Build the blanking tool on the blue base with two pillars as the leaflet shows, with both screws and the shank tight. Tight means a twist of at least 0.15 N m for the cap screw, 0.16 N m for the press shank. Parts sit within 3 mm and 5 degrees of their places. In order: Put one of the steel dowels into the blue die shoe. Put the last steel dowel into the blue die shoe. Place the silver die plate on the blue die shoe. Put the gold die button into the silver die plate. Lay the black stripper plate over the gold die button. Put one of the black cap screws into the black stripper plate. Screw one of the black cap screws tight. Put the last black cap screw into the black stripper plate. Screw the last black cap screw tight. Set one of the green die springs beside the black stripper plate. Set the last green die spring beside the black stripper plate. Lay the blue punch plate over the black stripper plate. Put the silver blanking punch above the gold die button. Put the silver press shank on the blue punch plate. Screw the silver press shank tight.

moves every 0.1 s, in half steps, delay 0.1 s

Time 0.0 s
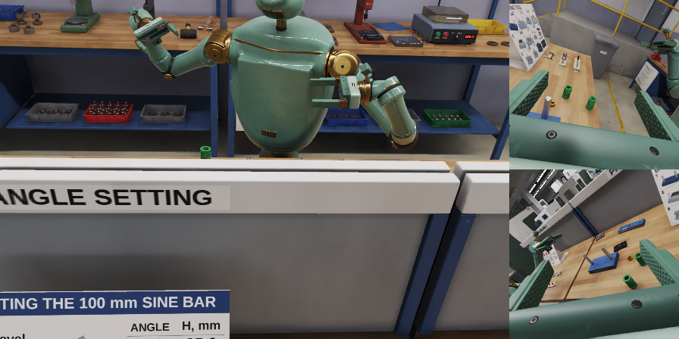C532 R424614628549507413419542458110e414668716 L545623555400507504503487599110e632673589

hold
R500498500
R499494498496500498500
R495486494490500498500
R491478489483498496500
R488470486476498494500e497510487
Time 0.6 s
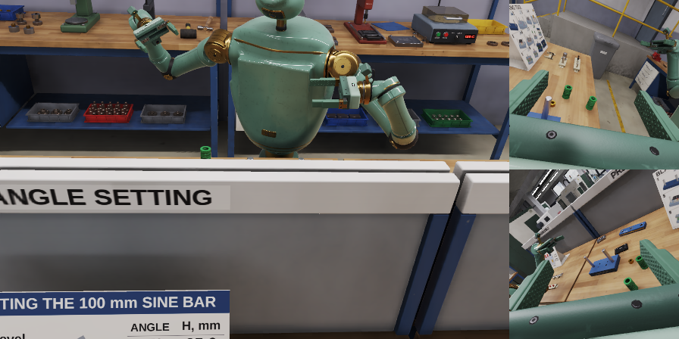C532 R424612627549502413420541456110e414669714 L545623555400507504503487599110e632673589

R481462484471500491500e498512486
R473454481466502487500e497516479 L501498502
R463448479462506483500e498518473
R452444475458508478500e497520469
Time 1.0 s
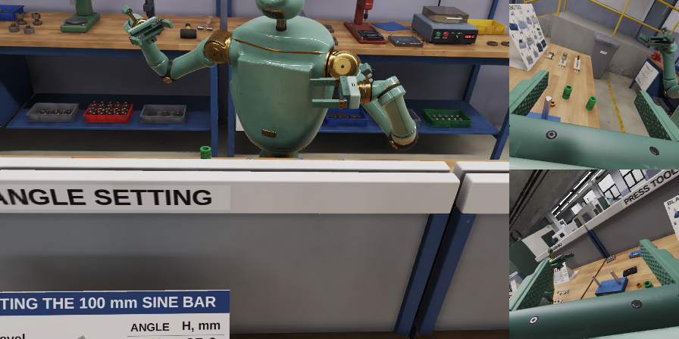C532 R419603623548479415423536447110e413671710 L545623555400507504503487599110e632673589

R440446472457512474500e496522464
R429450469458518470500e496522459
R414458463462522464500e495522454
R403470457466526460500e494520450
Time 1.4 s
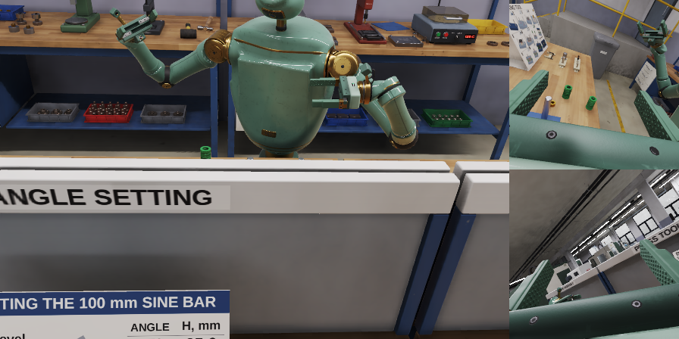C532 R405592617532445422424534445110e411675701 L545623555400507504503487599110e632673589

R394488446472532455500e494518447
R386506431483536452500e493514443
R390530420495536451500e495510441
R397554409508536451500e493506440
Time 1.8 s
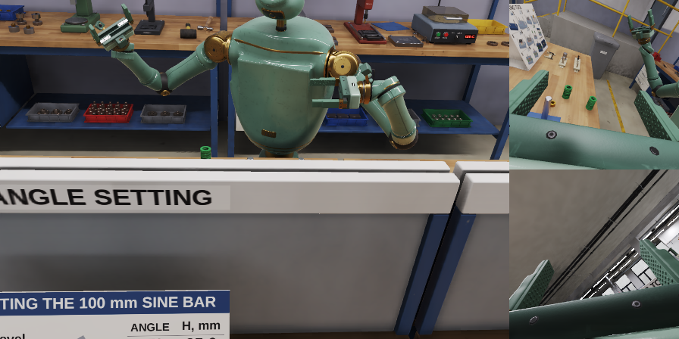C532 R381591603494429430426550455110e410678689 L545623555400507504503487599110e632673589

R409576396521536453500e493502440
R427600383533534456500e494498437
R450614382543530461500e494492437
R471626386555526466500e493488440
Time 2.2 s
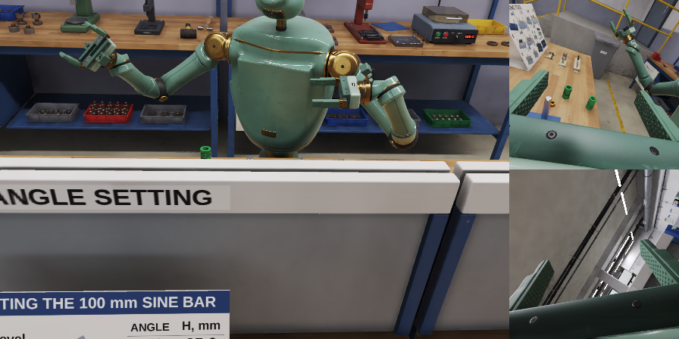C532 R363609581455450426439578484110e408678675 L545623555400507504503487599110e632673589

R493632393565522474500e492482441
R512634406571516482500e492478444
R525632421575510489500e493476446
R533620437574506495500e493474448
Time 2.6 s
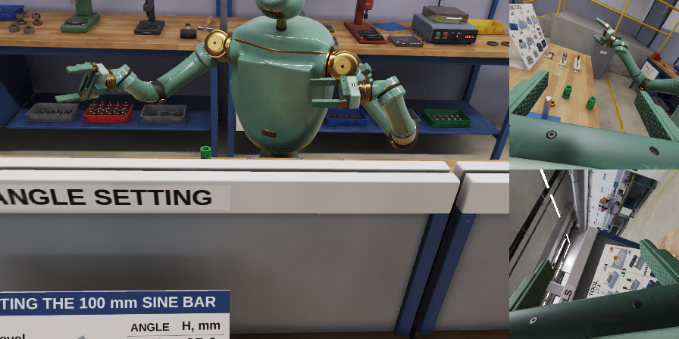C532 R363637559439496421454583532110e407674662 L545623555400507504503486599110e632673589

R538608455574504500500e494472453
R538596473572500504500e496472456
R536582487569496507500e498474460
R531568497563496509500e499474464
